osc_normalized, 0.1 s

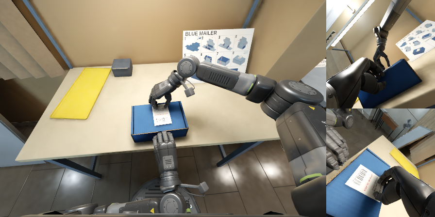R 463 10 880, 1 0 -100, -13 99 0, 26, tips 16 26 125, 21 67 125, 4 68 125, -13 68 121, -27 70 109. L 314 -16 855, 83 11 -55, -55 -8 -83, 14, tips 15 -32 125, 21 -61 125, 4 -61 125, -12 -61 122, -28 -64 109. Base. Head 0 49. Camera 103 0 1337, 60 0 -80, 0 -100 0

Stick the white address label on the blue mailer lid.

[0.000, 0.000, 0.000, 0.000, 0.000, 0.000, 0.42, 0.000, 0.000, 0.000, 0.000, 0.000, 0.000, 0.000, 0.000, 0.000, 0.000, 0.000, 0.000, 0.000, 0.000, 0.000, 0.020, 0.002, -0.038, -0.005, 0.048, 0.000, 0.69, 0.000, 0.000, 0.000, 0.000, 0.000, 0.000, 0.000, 0.000, 0.000, 0.000, 0.000, 0.000, 0.000, 0.000, 0.000, 0.000, 0.000, 0.000, 0.000, 0.000]
